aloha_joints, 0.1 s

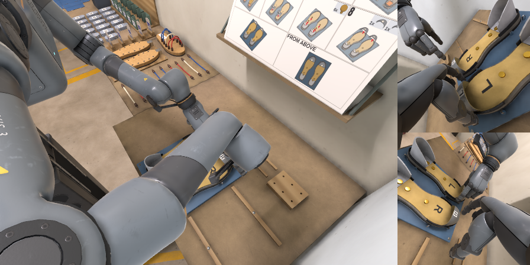R joints -2 84 -31 117 95 -36 -73, 422 -341 973, 24 -13 -96, 12 99 -10, 53, tips 16 -1 124, 28 94 125, 6 44 74, -13 40 66. L joints 22 7 -66 86 20 -50 -15, 415 -172 909, 21 3 -98, -13 99 1, 53, tips 17 1 124, 28 -94 125, 6 -44 75, -13 -41 66. Torso joints 860. Base. Camera 199 -577 1529, 27 54 -79, 86 -51 -6
[0.387, 0.119, -1.154, 1.508, 0.342, -0.871, -0.269, 0.56, 0.017, 0.001, 0.124, 0.028, -0.094, 0.125, 0.006, -0.044, 0.075, -0.013, -0.041, 0.066, -0.033, 1.471, -0.545, 2.042, 1.658, -0.631, -1.281, 0.56, 0.016, -0.001, 0.124, 0.028, 0.094, 0.125, 0.006, 0.044, 0.074, -0.013, 0.040, 0.066, 0.860, 0.000, 0.000, 0.000]

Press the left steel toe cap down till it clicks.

[0.391, 0.127, -1.148, 1.545, 0.345, -0.903, -0.263, 0.55, 0.017, 0.001, 0.124, 0.028, -0.094, 0.125, 0.006, -0.044, 0.074, -0.013, -0.040, 0.066, -0.033, 1.472, -0.545, 2.043, 1.657, -0.631, -1.280, 0.56, 0.016, -0.002, 0.123, 0.028, 0.094, 0.125, 0.006, 0.044, 0.074, -0.013, 0.040, 0.066, 0.860, 0.000, 0.000, 0.000]
